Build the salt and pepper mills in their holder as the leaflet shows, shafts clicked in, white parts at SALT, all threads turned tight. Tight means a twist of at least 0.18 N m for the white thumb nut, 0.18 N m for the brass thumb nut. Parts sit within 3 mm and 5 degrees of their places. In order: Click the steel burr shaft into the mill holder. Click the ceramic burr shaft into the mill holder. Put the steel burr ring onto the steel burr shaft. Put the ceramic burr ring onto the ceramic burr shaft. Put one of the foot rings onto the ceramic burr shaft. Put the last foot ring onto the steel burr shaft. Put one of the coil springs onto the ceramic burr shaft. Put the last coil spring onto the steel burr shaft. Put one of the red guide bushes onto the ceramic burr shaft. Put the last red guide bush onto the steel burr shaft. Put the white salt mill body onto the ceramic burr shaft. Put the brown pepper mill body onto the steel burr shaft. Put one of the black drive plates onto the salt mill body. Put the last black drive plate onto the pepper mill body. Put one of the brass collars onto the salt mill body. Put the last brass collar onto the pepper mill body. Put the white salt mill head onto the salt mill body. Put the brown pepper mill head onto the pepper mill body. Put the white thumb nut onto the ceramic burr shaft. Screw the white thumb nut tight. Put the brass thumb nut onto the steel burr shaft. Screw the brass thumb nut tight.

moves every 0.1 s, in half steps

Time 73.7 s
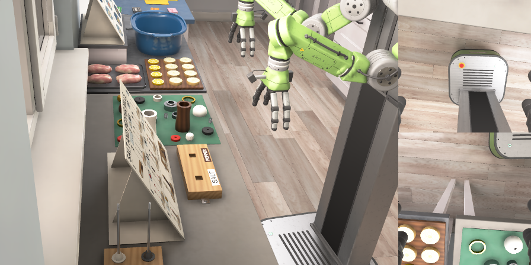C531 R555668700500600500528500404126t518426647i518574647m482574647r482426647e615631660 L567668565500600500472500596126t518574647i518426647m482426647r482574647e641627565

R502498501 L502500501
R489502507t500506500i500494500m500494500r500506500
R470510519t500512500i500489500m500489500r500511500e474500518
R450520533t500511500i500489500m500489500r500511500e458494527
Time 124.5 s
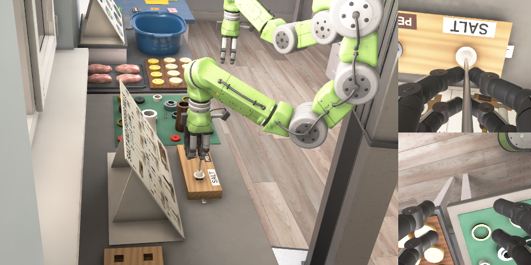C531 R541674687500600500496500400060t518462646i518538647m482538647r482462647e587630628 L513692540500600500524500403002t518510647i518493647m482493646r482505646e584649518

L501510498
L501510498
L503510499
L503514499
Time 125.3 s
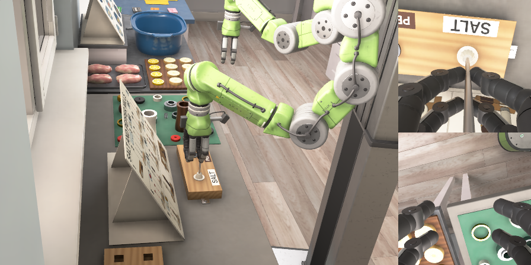C531 R542674687500600500496500400060t518462646i518538647m482538647r482462647e587630628 L513694541499600500524500403002t518511647i518494646m482493646r482505646e584650518

L501500498
hold
L503502499
hold
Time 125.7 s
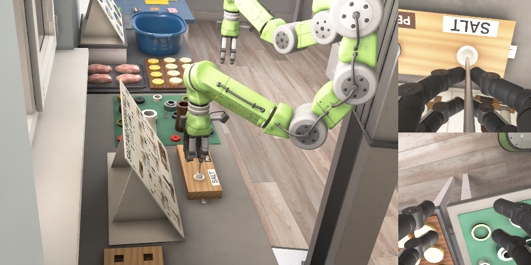C531 R541674686500600500496500400060t518462646i518538647m482538647r482462647e587630628 L513694541500600500524500403002t518511647i518494647m482493646r482505646e584650518

hold
L503496499
L503490497
L503486499
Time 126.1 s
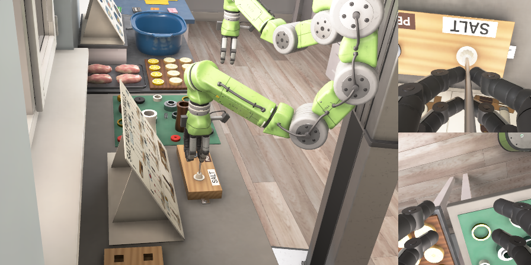C531 R541674687500600500496500400060t518462646i518538647m482538647r482462647e587630628 L513694540500600500524500403002t518512647i518493647m482493646r482505646e584650518

L502486501
L502490501
L503494499
hold
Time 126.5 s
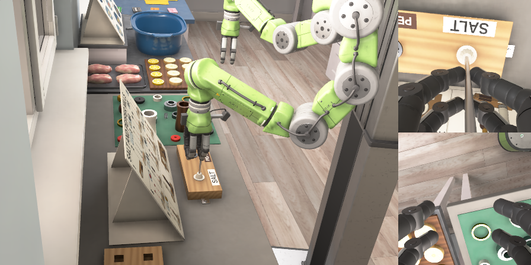C531 R541674687500600500496500400060t518462646i518538647m482538647r482462647e587630628 L513692540499600500524500403002t518512647i518493647m482493646r482505646e584649518

hold
Lt500495498i500506497m500504498r500495498
Lt500498499i500502499m500502499r500498499
Lt500501500i500499500m500499500r500501500
L501494498t500501500i500499500m500499500r500502500
L496474499t500502500i500498500m500498500r500502500
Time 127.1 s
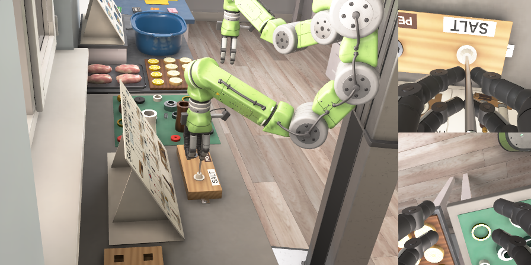C531 R541674687500600500496500400060t518462646i518538647m482538647r482462647e587630628 L513691540499600500524500403005t518513648i518492647m482492646r482507647e584649518

L491456497t500502500i500497500m500498500r500503500
L482456491t500505500i500493500m500494500r500507500
L477470481t500506499i500490499m500492500r500510500
L475476453t500503499r500509500
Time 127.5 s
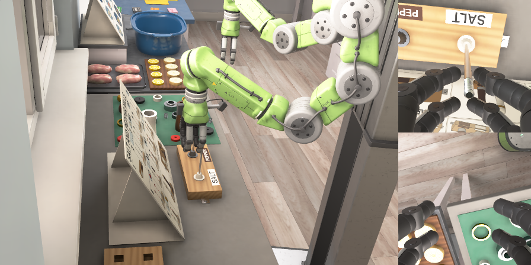C531 R541674687500600500496500400060t518462646i518538647m482538647r482462647e587630628 L509684539500600500524500403015t518518647i518487647m482487646r482512647e580646519

L477478422i500495500m500495500
L493484397
L509492388498500499500
L516496385
